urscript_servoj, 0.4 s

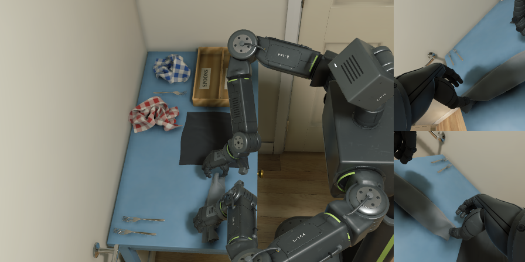R joints 98 25 -128 123 -143 70 -62, 449 -63 845, 1 0 -100, 100 -1 1, 33, tips 12 16 105, 18 62 106, 3 63 105, -11 63 102, -23 64 92. L joints 92 39 -121 124 33 -69 104, 461 113 845, 1 0 -100, -100 1 -1, 33, tips 12 -16 105, 18 -62 106, 3 -62 105, -11 -63 103, -23 -64 92. Torso joints 699. Base. Camera 350 739 2154, 11 -60 -79, -99 -8 -8
servoj([1.7188, 0.4305, -2.2289, 2.1412, -2.4924, 1.2239, -1.0809]) # right
rq_move(149) # right
set_thumb([0.012, 0.016, 0.105]) # right
set_index([0.018, 0.062, 0.106]) # right
set_middle([0.003, 0.063, 0.105]) # right
set_ring([-0.011, 0.063, 0.102]) # right
set_little([-0.023, 0.064, 0.092]) # right
servoj([1.6039, 0.6862, -2.1096, 2.1681, 0.5692, -1.2084, 1.8208]) # left
rq_move(150) # left
set_thumb([0.012, -0.016, 0.105]) # left
set_index([0.018, -0.062, 0.106]) # left
set_middle([0.003, -0.062, 0.105]) # left
set_ring([-0.011, -0.063, 0.103]) # left
set_little([-0.023, -0.064, 0.092]) # left
set_torso([0.699])
set_base([0.000, 0.000, 0.0000])

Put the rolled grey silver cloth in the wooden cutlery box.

servoj([1.6844, 0.4235, -2.2445, 2.1342, -2.5414, 1.2336, -1.0545]) # right
rq_move(118) # right
set_thumb([0.012, 0.013, 0.105]) # right
set_index([0.018, 0.065, 0.106]) # right
set_middle([0.003, 0.066, 0.105]) # right
set_ring([-0.011, 0.066, 0.102]) # right
set_little([-0.023, 0.068, 0.092]) # right
servoj([1.5671, 0.6793, -2.1187, 2.1547, 0.5212, -1.2089, 1.8413]) # left
rq_move(119) # left
set_thumb([0.012, -0.013, 0.105]) # left
set_index([0.018, -0.066, 0.106]) # left
set_middle([0.003, -0.066, 0.105]) # left
set_ring([-0.011, -0.066, 0.103]) # left
set_little([-0.023, -0.068, 0.091]) # left
set_base([0.000, 0.000, 0.0001])
